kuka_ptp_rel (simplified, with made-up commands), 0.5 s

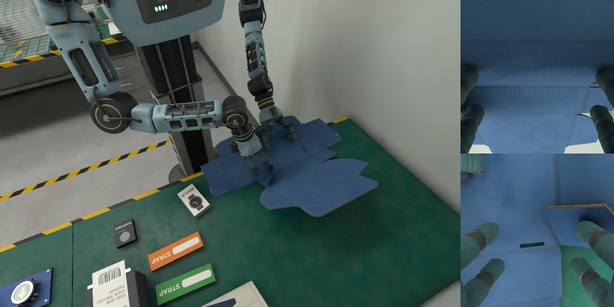R joints 24 10 -61 88 22 -75 70, 404 43 58, 19 21 -96, 97 -20 15, 63, tips 19 -39 131, 19 40 132, -19 39 131, -19 -39 131. L joints -32 27 -23 107 -34 -23 -36, 367 185 29, 78 -15 -61, 18 98 0, 98, tips 18 57 132, 19 -57 131, -19 -58 131, -19 58 131. Torso joints 843. Base. Camera 724 -239 659, -53 31 -79, 56 83 -5

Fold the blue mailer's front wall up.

R: PTP_REL {A1 -8.20, A2 1.47, A3 -14.53, A4 18.21, A5 -22.71, A6 -10.14, A7 12.18}
R: GRIP(62.5)
R: SET_index({index_x 0.0, index_y -1.5, index_z -1.1})
L: PTP_REL {A1 25.68, A2 10.85, A3 -12.06, A4 2.48, A5 45.78, A6 -36.19, A7 -18.78}
L: GRIP(70.7)
L: SET_thumb({thumb_x -1.0, thumb_y -13.1, thumb_z -1.2})
L: SET_index({index_x 0.0, index_y 6.3, index_z -1.6})
L: SET_middle({middle_x 0.0, middle_y 12.1, middle_z 0.0})
L: SET_ring({ring_x 0.0, ring_y -14.0, ring_z 0.0})
